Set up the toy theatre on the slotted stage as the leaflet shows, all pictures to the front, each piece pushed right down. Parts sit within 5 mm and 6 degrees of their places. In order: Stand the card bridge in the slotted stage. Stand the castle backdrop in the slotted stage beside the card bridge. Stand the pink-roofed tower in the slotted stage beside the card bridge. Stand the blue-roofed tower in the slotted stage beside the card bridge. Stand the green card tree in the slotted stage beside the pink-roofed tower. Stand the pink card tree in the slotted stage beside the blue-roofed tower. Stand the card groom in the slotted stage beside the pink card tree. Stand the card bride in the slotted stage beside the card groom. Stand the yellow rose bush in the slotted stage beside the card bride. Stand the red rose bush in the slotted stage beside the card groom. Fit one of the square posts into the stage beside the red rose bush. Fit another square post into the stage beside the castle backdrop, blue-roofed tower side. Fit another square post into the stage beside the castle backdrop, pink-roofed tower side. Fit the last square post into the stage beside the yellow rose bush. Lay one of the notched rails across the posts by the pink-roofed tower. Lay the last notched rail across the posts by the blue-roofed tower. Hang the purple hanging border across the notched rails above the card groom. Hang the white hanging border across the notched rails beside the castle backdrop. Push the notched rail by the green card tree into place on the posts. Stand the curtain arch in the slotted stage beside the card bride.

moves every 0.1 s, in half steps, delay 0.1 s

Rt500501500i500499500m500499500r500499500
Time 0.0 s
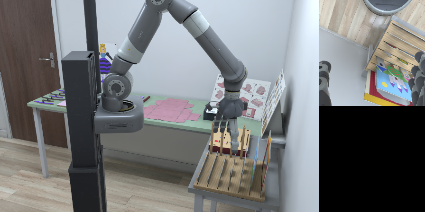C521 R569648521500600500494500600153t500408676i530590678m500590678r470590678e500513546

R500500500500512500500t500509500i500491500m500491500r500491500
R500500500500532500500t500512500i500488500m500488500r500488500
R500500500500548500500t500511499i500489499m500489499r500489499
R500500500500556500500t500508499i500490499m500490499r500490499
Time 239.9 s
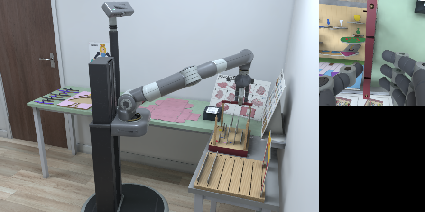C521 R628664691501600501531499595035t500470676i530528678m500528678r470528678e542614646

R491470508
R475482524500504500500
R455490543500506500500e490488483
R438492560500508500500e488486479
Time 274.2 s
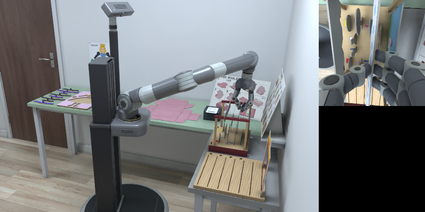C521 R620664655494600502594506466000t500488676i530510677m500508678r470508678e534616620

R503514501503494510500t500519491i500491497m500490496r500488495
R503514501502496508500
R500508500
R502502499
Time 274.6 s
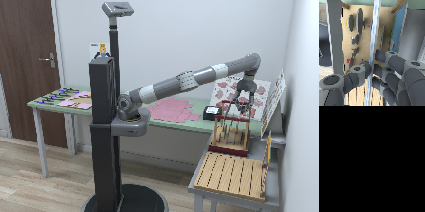C521 R621667655489599504594511469000t500488676i530510678m500509678r470507678e536617623

R503502498
R506502499
R505502497499500498500e501508497
R500504500495500487500e487508466
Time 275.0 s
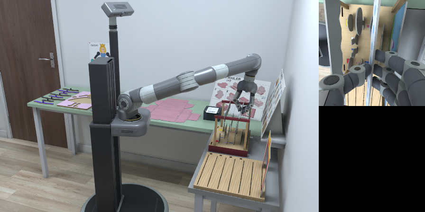C521 R622667655490599503595511469000t500488676i530510678m500508678r470507678e537618623

R496506500490500476500
R491506501491500473500
R492506502492500475500
R497508502495500484500
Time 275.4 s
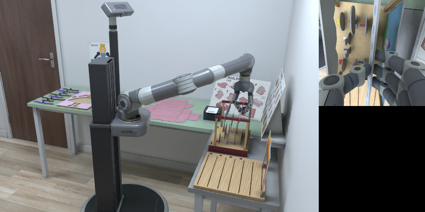C521 R621668655507600497595493469000t500488676i530510678m500509678r470507678e530618611

R498508501498500492500
R501508502
R500508500
hold
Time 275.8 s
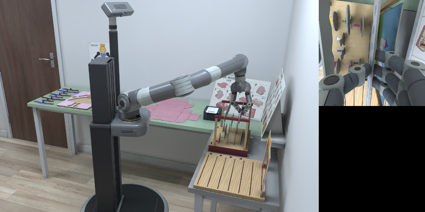C521 R621668655513599495594486469000t500488676i530510678m500509678r470508678e529619609

hold
Rt500510496i500495498m500495498r500494497
Rt500500499i500499500m500499500r500499500
Rt500498500i500501500m500501500r500501500
Rt500497500i500503500m500503500r500503500
Rt500497500i500504500m500504500r500504500
Rt500494500i500506500m500507500r500508500
Rt500495500i500504500
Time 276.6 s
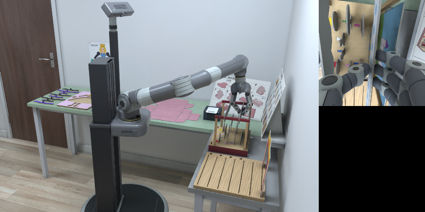C521 R621670655513599495594486469005t500484676i530514678m500512678r470511678e529619609

Rt500497500
hold
hold
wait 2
R500482500
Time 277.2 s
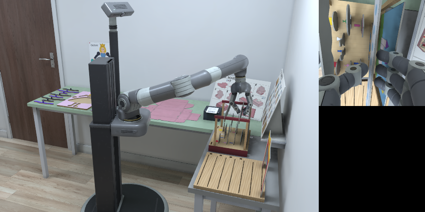C521 R621669655513599495594487470013t500481676i530517678m500517679r470517678e529619609

R500464500
R500454500
R501456502e500480516
R509468511e509490523
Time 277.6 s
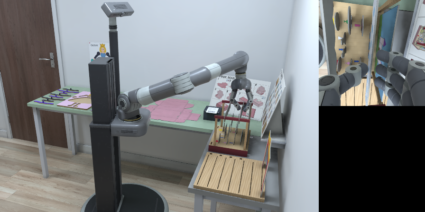C521 R621660655513599495594487469013t500481676i530517678m500517679r470517678e528614612

R517484525
R534494545499502498500
R547494563
R555498574498502497500
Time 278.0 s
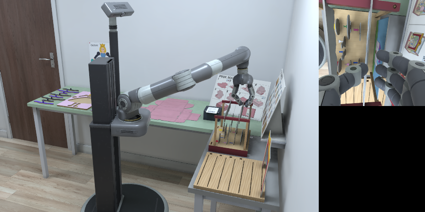C521 R627658663513599495594486469013t500481676i530517678m500517679r470517678e534614624

R560502578500504496500e545518596
R555508574e539526593
R547514563500502496500e531522584
R533514543
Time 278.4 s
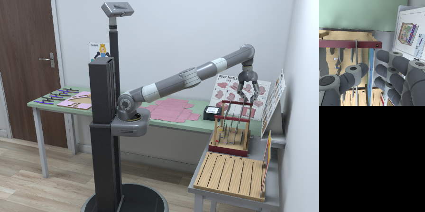C521 R640659681514599495593485467013t500481676i530517678m500517679r470517678e543618645

R519514524
R510510508
hold
hold
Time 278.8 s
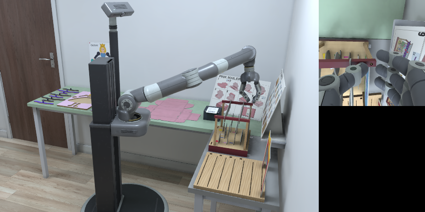C521 R643661684515599494593484467014t500481676i530517678m500517679r470517678e545620650

hold
Rt500504500i500496500m500495499r500495499
R500504500t500505500m500494499r500494499
R500506500t500505500i500495500m500494500r500495500
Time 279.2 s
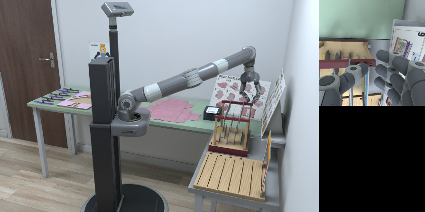C521 R643662684516599495593484467008t500483676i530514678m500514678r470514678e545620649

R500506500t500505500i500495500m500495500r500496500
R500506500t500505500i500495500m500495500r500496500
R500508500t500505500i500495500m500496500r500495500
R500512500t500501500i500499500m500499500r500499500
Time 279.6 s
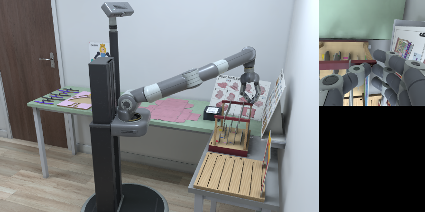C521 R642663684516599495593484467000t500488676i530509678m500509678r470509678e545620649

R502516499t500507497i500496498m500495498r500496498
R503520498t500513494i500493497m500490496r500493497
R503524498t500517492i500490496m500487495r500491496
R505526497t500514494i500494498m500488496r500494498
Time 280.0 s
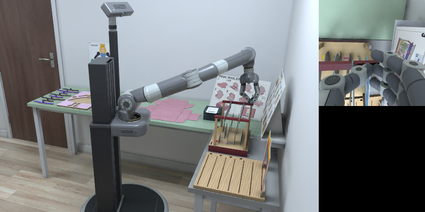C521 R642664684516599495593483467000t500494673i530502675m500511679r470502675e545620648

R505528497t500511495
R505528497t500513493i500499499m500485495r500498499
R506530499i500499499
R506530499
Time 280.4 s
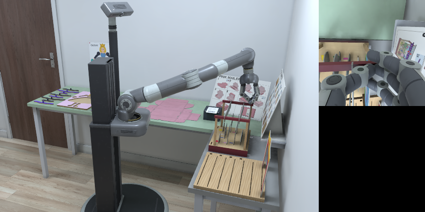C521 R642664684517598495593482467000t500495673i530499674m500512678r470499674e545621647

hold
hold
R506522499
R504514500
R503508498
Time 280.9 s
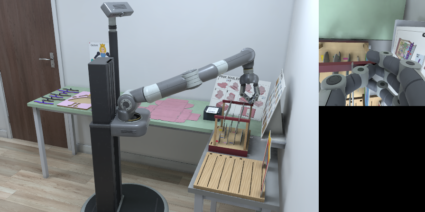C521 R642664684516599495593483467000t500495673i530498674m500512678r470498674e545620647

R502500499
R502492499
R500486500
R497482499
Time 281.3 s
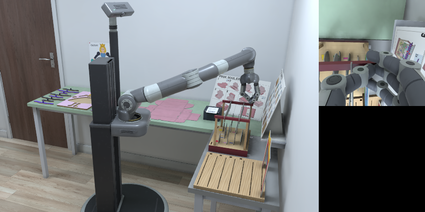C521 R642662684516599495593483467000t500495673i530498674m500512679r470498674e544619649

R499484498
R500490500
hold
hold
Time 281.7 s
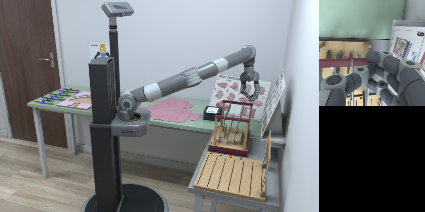C521 R642660684516599495593484467000t500495673i530499674m500512679r470499674e544618650

Rt500508496i500502501m500487495r500502501
Rt500502499i500505503m500491497r500505503
R490494503t500496501i500508504m500495498r500508504
R479486508t500496501e494494478
R457482514
R438488520
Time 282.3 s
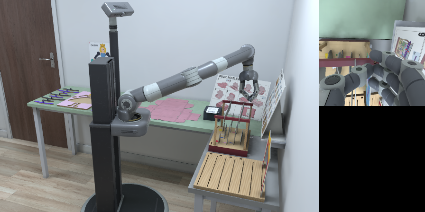C521 R639658686516599495593483467000t500491674i530506677m500511679r470506677e542616644

R422490525m500497499
R415496529e477486442
R413504530m500497499e481496448
R415514529t500501500e484498456
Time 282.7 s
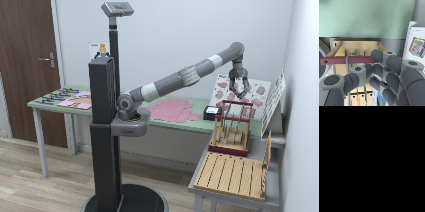C521 R619657692517598494593482467000t500490674i530506677m500510679r470506678e537613631

R427516527e487502466
R442518520e493506476
R465522511
R485522506
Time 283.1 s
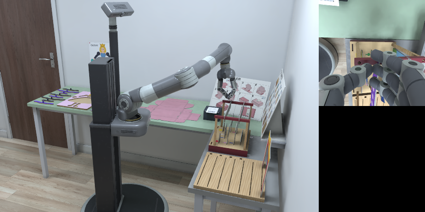C521 R607660697517598494593482467000t500490675i530506677m500510679r470506678e535614625

R495518503m500496499
R498514501
R500510500
R500512500t500506497i500497498m500493497r500497498
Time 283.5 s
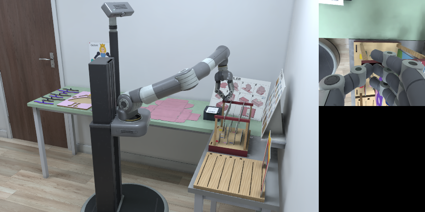C521 R605663697516599495593483467000t500491674i530506677m500511679r470506678e535615624

R500514500t500512494i500493497m500489495r500493497
R500514500t500514492i500492496m500487494r500492496
R500514500t500511494i500495498m500488495r500495498
R500514500t500504498i500501501m500491497r500501501
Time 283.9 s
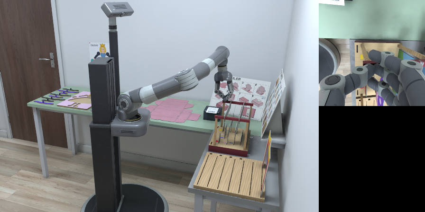C521 R605664698516599495593483467000t500495672i530499674m500512678r470499674e535615624

Rt500497501i500506503m500495499r500506503
Rt500494503i500507503m500497500r500507503
Rt500494502
Rt500500499i500499499m500494498r500499499
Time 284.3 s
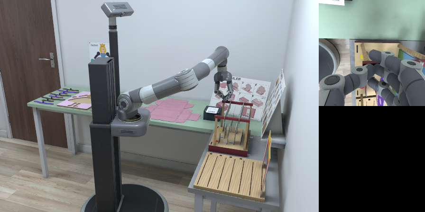C521 R605664698516599495593483467000t500494672i530505677m500512679r470505677e535615624

Rt500507495i500494497m500491496r500494497
R500510500t500511494i500492497m500489496r500492497
Rt500508495i500496498m500492497r500496498
R500504500t500502499i500501501m500495499r500501501
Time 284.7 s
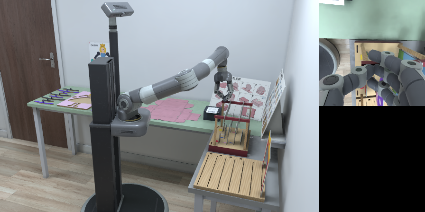C521 R604664698516599495593483467000t500494671i530499674m500511678r470499674e535615624

R500498500t500496502i500506503m500498501r500506503
R500492500t500493503i500507503m500500501r500507503
R500486500
R500482500r500503501
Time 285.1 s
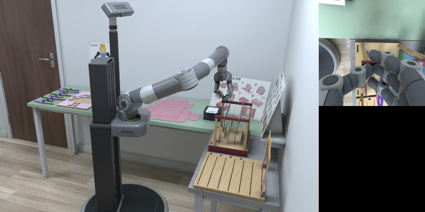C521 R604663698516599495593483467000t500489673i530505677m500511679r470505677e535614624

R500484500t500505498i500498499m500495498r500498499
R500490500t500514494i500494497m500490496r500494497
Rt500496502i500501501m500499500r500501501
Rt500494503
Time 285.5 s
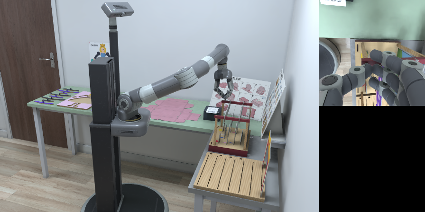C521 R604660698516599495593483467000t500491672i530503676m500510678r470503676e534612625

Rt500495503
R500500496t500492502i500510501m500507500r500510501e502506496
R502498480t500488501i500515500m500513500r500515500e498506485
R506498459t500490500i500513500r500513500e489502474
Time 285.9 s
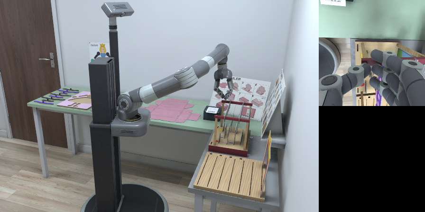C521 R604660697516599495593484467006t500484675i530510678m500513678r470510678e534613624

R510496431t500494500m500507500e478500459
R514494410499500498500m500502500e470498448
R516492398e467500445
R516492393499500498500e465502444
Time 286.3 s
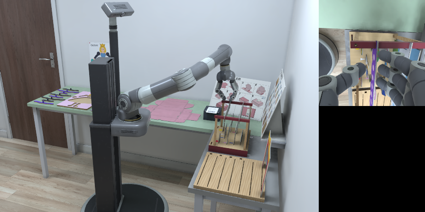C521 R607659680517598494593483467023t500476675i530520678m500522679r470521678e528613613

R516494393499500498500e463498450
R516494393498500497500t500501500m500499499e464498454
R516494393498500497500e463500457
R516496393498500497500m500499500e465502460
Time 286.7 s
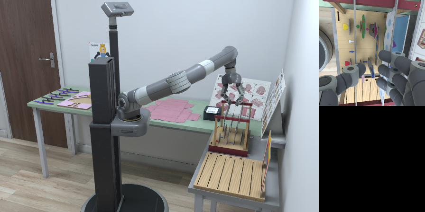C521 R611657656519598494592480467022t500476675i530521678m500521678r470521678e520613602

R517496390498500497500e467504464
R517496390498502497500e469506467
R516496393497502495500e471506471
R517498395497500495500e472506472
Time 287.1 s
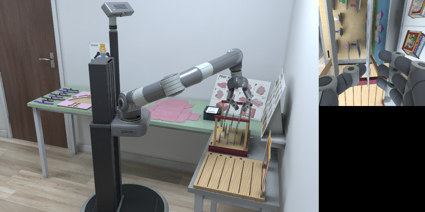C521 R615657629522597493591477467021t500477675i530521678m500521678r470521678e513615594

R517498395497500495500e476508475
R516498393497500495500e481508479
R515498391497500495500e484510481
R516498393e487510487
